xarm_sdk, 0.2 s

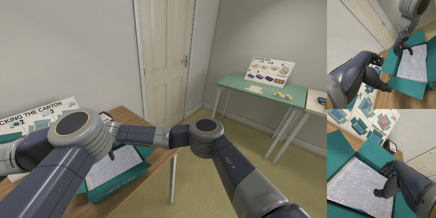R 599 144 155, 2 1 -100, 92 39 3, 58, tips 15 10 124, 21 83 125, 4 84 125, -12 84 121, -28 85 109. L 513 303 281, 31 -15 -94, -82 46 -34, 92, tips 15 7 124, 21 -100 125, 4 -101 126, -13 -98 122, -28 -99 105. Base. Head -11 33. Camera 122 -17 684, 82 -17 -55, -20 -98 0
right.set_servo_cartesian([598.8, 144.3, 154.6, 178.4, -0.3, 113.2])
right.set_gripper_position(516)
right.move_thumb(15.1, 10.3, 124.2)
right.move_index(21.3, 83.5, 125.4)
right.move_middle(4.2, 83.7, 125.5)
right.move_ring(-12.3, 84.1, 121.3)
right.move_little(-27.7, 85.4, 109.4)
left.set_servo_cartesian([513.3, 303.4, 280.8, -159.8, 1.3, -118.6])
left.set_gripper_position(817)
left.move_thumb(14.6, 6.9, 124.3)
left.move_index(21.3, -100.2, 125.5)
left.move_middle(3.7, -100.6, 125.7)
left.move_ring(-12.8, -98.1, 121.6)
left.move_little(-27.8, -99.4, 105.0)
base.move(0.0, 0.0, 0.0)
head.move(-11.4, 33.1)

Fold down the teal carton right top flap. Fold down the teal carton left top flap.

right.set_servo_cartesian([600.3, 131.2, 196.7, 178.5, -0.2, 117.2])
right.set_gripper_position(311)
right.move_thumb(15.1, 22.3, 124.2)
right.move_index(21.3, 72.3, 125.4)
right.move_middle(4.2, 71.7, 125.5)
right.move_ring(-12.3, 72.9, 121.3)
right.move_little(-27.8, 74.6, 109.3)
left.set_servo_cartesian([524.0, 306.7, 263.4, -164.0, 2.2, -126.3])
left.set_gripper_position(850)
left.move_thumb(14.7, 12.6, 123.4)
left.move_index(21.3, -106.2, 124.5)
left.move_middle(3.8, -106.1, 125.4)
left.move_ring(-12.8, -105.1, 121.6)
left.move_little(-27.8, -104.0, 102.3)
base.move(0.0, 0.1, 0.0)
